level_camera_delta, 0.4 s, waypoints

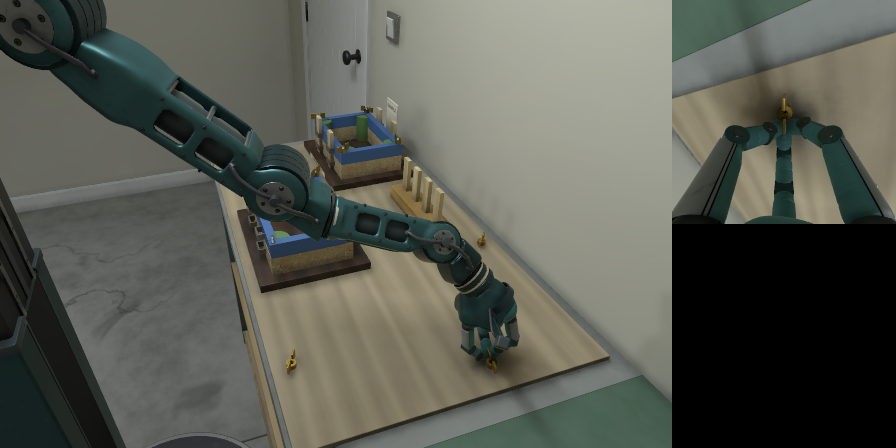R 258 679 600, 20 98 1, -87 17 46, 0, tips 0 -8 151, 8 5 152, -4 2 151. Base. Camera 709, -1 56 83, 100 2 0

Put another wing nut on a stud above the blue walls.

R500486500499500499516t500519488i476486481m521487483 B500500500
